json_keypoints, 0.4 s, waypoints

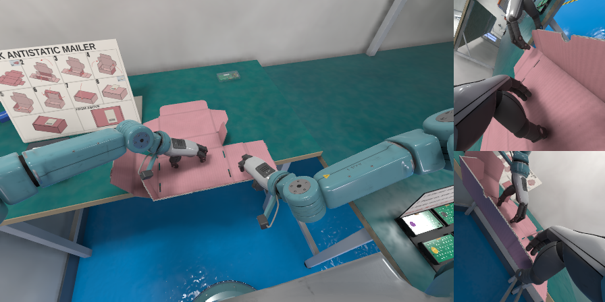R 418 -160 41, 34 1 -94, 90 29 32, 44, tips 15 19 124, 21 78 125, 4 78 125. L 536 10 17, 21 0 -98, -8 100 -2, 72, tips 14 -2 124, 21 -89 125, 4 -89 125. Base. Head -14 52. Camera 142 -19 547, 60 -15 -78, -25 -97 0
{"right": {"points": [377.2, -160.8, 153.7, 388.7, -169.2, 30.3, 446.5, -150.5, 51.2], "thumb": [15.3, 18.8, 124.1], "index": [20.7, 78.2, 125.3], "middle": [3.8, 77.8, 124.7]}, "left": {"points": [510.9, 10.2, 134.7, 532.5, 55.6, 16.4, 539.7, -36.1, 18.3], "thumb": [14.3, -2.2, 123.9], "index": [21.1, -88.9, 124.9], "middle": [4.1, -89.3, 125.2]}, "base": [0.0, 0.0, 0.000], "head": [-0.251, 0.901]}

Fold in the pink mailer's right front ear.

{"right": {"points": [379.5, -151.0, 155.3, 388.6, -160.0, 31.0, 451.9, -142.2, 53.9], "thumb": [15.3, 15.4, 124.6], "index": [20.8, 78.6, 125.9], "middle": [3.8, 79.5, 125.1]}, "left": {"points": [511.1, 13.1, 122.8, 532.4, 57.1, 4.6, 539.3, -31.4, 6.2], "thumb": [16.3, -6.4, 125.1], "index": [21.3, -89.5, 125.1], "middle": [4.1, -89.5, 125.2]}, "base": [0.1, 0.0, 0.000]}
